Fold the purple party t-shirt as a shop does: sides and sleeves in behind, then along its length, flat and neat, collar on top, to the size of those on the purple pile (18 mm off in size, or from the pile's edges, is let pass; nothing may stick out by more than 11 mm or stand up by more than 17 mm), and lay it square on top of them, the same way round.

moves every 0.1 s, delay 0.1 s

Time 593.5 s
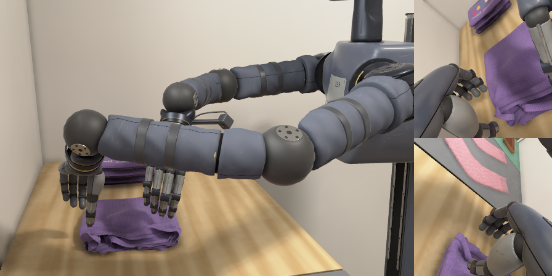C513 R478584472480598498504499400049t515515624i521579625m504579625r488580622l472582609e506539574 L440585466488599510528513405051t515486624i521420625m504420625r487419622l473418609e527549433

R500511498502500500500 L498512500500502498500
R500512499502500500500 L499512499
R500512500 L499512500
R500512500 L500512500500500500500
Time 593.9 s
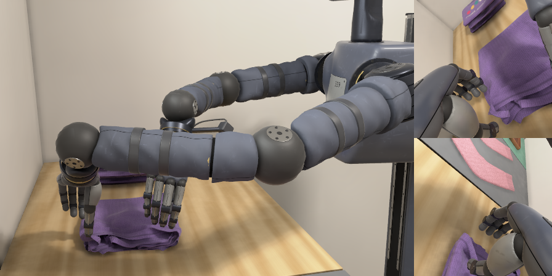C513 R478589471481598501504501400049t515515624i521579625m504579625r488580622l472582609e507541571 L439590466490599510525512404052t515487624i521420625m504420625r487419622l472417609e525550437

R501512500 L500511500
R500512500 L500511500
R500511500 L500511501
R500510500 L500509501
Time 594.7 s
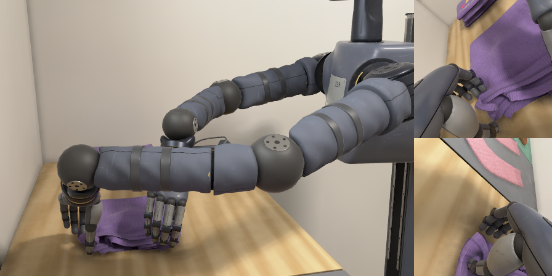C513 R478598471481598501504502400049t515515624i521579625m504579625r488580622l472582609e508546570 L439598466490599510525513404052t515487624i521420625m504420625r487419622l472417609e524554438

Rt500499500
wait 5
R500501501
L500502500
R500502500
R500502500 L500502501
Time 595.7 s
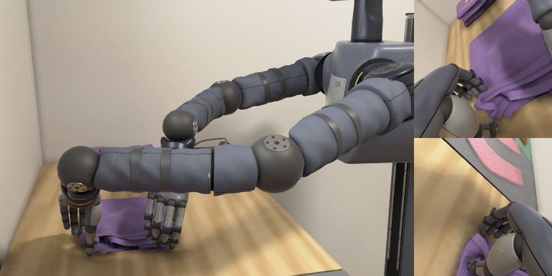C513 R478599471481598501504502400050t515514624i521579625m504579625r488580622l472582609e508546570 L439599466490599510525513404052t515487624i521420625m504420625r487419622l472417609e524554438

R500502500 L500502500
R500503500 L500502500
L500502500
L500502500
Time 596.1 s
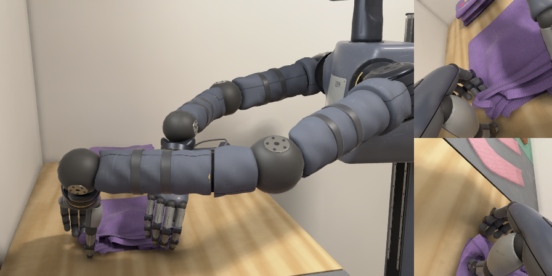C513 R478599471481598501504502400050t515514624i521579625m504579625r488580622l472582609e508547570 L439600466490599510525513404052t515487624i521420625m504420625r487419622l472417609e524554439

L500502500
R500503500t501500500 L500503500
hold
hold
Rt502500500
hold
hold
Lt501500501
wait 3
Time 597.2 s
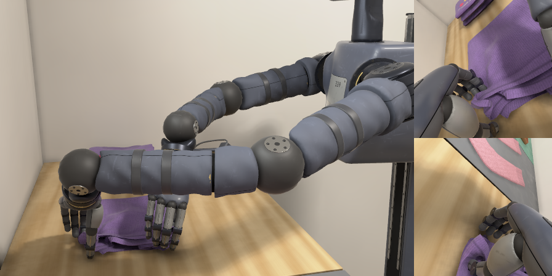C513 R478599471480598501504502400050t514514624i521579625m504579625r488580622l472582609e508547570 L439600466490599510525512404052t515487624i521420625m504420625r487419622l472417609e524554439

Rt503501500
hold
Rt503501501 Lt501500500
hold
hold
Li500500501
hold
Lt501501499
Rt503500500
hold
L500503500i500500499
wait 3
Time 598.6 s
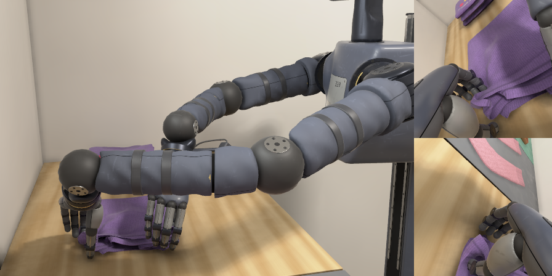C513 R478599471480598501504502400050t515514625i521579625m504579625r488580622l472582609e508547570 L439600466490599510525512404052t515487624i521420625m504420625r487419622l472417609e524554439

Lt502500501
hold
hold
Li501500500
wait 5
Li499500501
hold
hold
hold
Rt503500499 Li500500499
hold
hold
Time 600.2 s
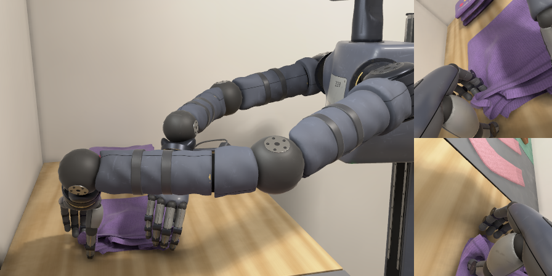C513 R478599471480598501504502400050t515514624i521579625m504579625r488580622l472582609e508547570 L439600466490599510525512404052t515487624i521420625m504420625r487419622l472417609e524554439

hold
Rt503501501
R500503500501500500500 L500504500
R500503500502500500500
R500503499503500501500
R500503499503500501500 L500505500i501500500
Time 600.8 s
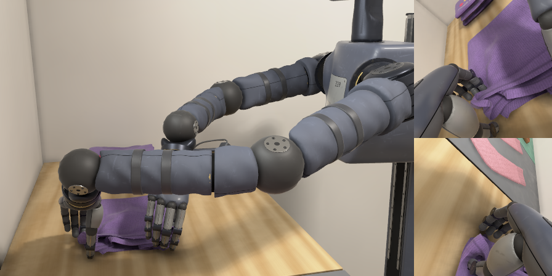C513 R478600471480598503504504400049t515515624i521579625m504579625r488580622l472582609e508546569 L439600466490599510525512404052t515487624i521420625m504420625r487419622l472417609e524554439

R500503500503500500500
R500503500502500500500
R500503499501500500500 Li500500501
hold
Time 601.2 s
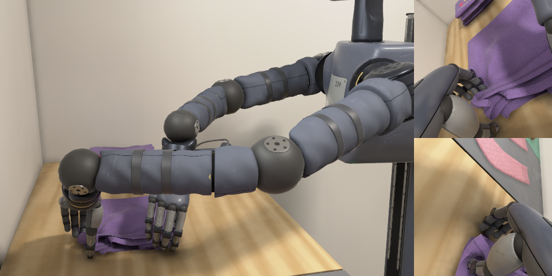C513 R478600471479597507504508400049t515515624i521579625m504579625r488580622l472582609e509545567 L439600466490599510525512404052t515487624i522420625m504420625r487419622l472417609e524554439

R499503500t503500501
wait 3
Ri501501501 Li500500499
hold
Rt502499500
Ri500502500
Rt502499499 Li499500500
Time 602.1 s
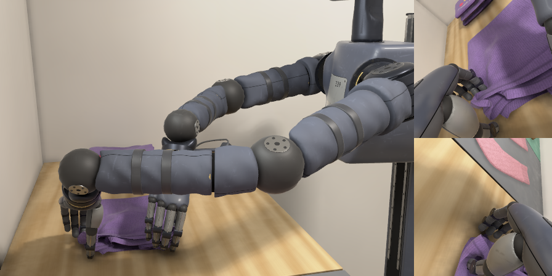C513 R478600471479597507504508400049t516514625i521578626m504579625r488580622l472582609e509545566 L439600466490599510525512404052t515487624i521420625m504420625r487419622l472417609e524554439

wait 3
Rt501500500
Ri500503500
Li501501501
Rt501500501
Ri501503500
hold
Rt501500500
hold
hold
Ri500502500 Li500500499
hold
Li500499500
hold
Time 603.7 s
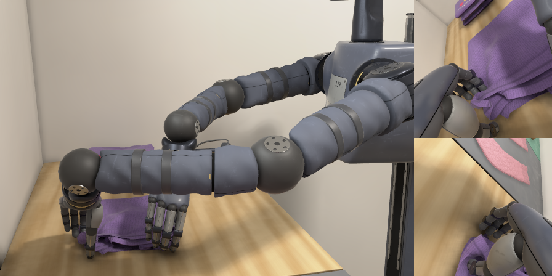C513 R478600471479597507504508400050t515514624i521580625m504579625r488580622l472582609e509545566 L439600466490599510525512404052t515487624i521419626m504420625r487419622l472417609e524554439

Ri500501500
Lt502499500
hold
Ri500501501
hold
Lt502500500
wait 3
Li500501500
Ri500501500
hold
R499504501501500500500t500505500i500495499m500496500r500495500l500494500 Lt501495500i500505500m500505500r500505500l500504500
R499504502503500501500i500495500 L500505501502500500500t500495500
R499504502504500502500i500495500m500496500r500495500l500494500 L499505502503500500500i500505500m500505500r500505500l500504500
R499504503t500505500i500495500m500496500r500495500l500494500 L499505502503500500500t500495500i500505500m500505500r500506500l500504500
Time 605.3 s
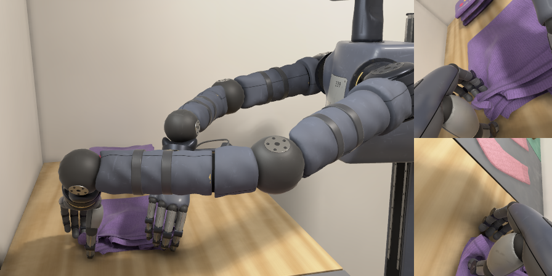C513 R478600471478597509504510401046t515516624i521577625m504576625r488576622l472577609e509545566 L439600466490599511525513404048t515486624i521423626m504424625r487423622l472420609e525555439

R498504504503500501500i500494500m500496501r500494500l500494500 L499505503503500500500i500506500m500505500r500506500l500504500
R497505505503500501500t501505500m500496501r500494500l500494500 L499506504503500500500t501495500i500506500m500505500r500506500l500504500
R498505504504500502500t501505500i501495500m500495500r500494500l500495500 L498506504503500500500i500506500m500505500r500506500l500504500
R497505505504500502500t500505500i501494500m500494500r500494500l500495500 L498506504504500500500t501495500i500506500m500506500r500506500l500504500
